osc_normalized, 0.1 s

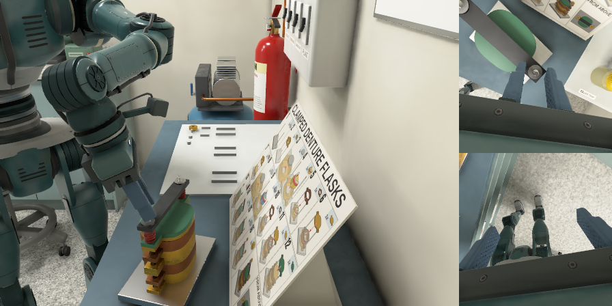R 378 -176 1225, 0 0 -100, 0 -100 0, 110. L 590 59 1029, 15 30 -94, 90 -43 1, 28. Base. Camera 1038 -150 1347, -69 58 -43, 65 76 0

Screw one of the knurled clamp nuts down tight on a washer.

[0.000, 0.000, 0.000, 0.000, 0.000, 0.000, -1.00, -0.034, 0.085, 0.072, -0.012, 0.002, 0.002, 0.49, 0.000, 0.000, 0.000]
